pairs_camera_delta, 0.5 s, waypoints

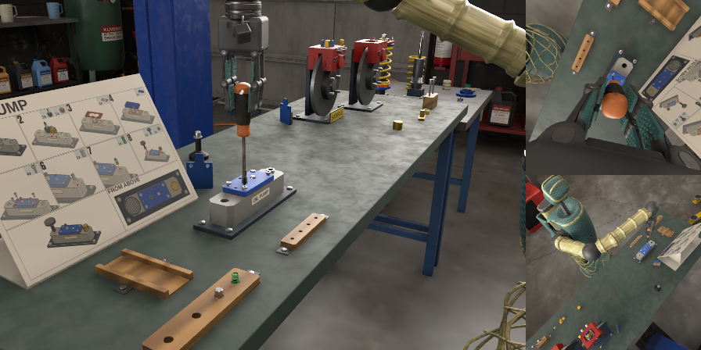R -36 -141 944, -1 93 36, -96 -10 25, 31. Camera 453, 0 -93 -36

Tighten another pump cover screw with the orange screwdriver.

position x=+3 y=+0 z=+0 rotation rx=+0.4 ry=-56.5 rz=-21.6 grip=-8
